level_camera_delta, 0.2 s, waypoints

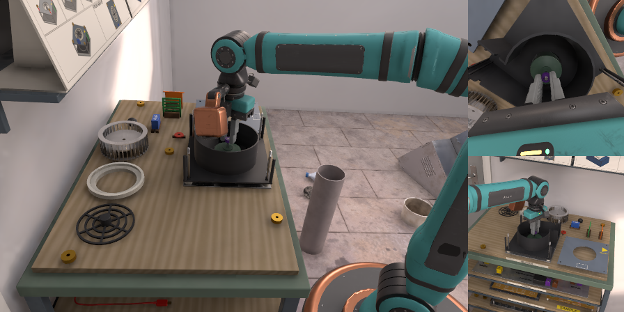R 16 464 771, 0 100 0, 89 0 -46, 16. Camera 560, 4 56 83, 100 -7 0

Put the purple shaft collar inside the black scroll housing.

R500506500500500500495
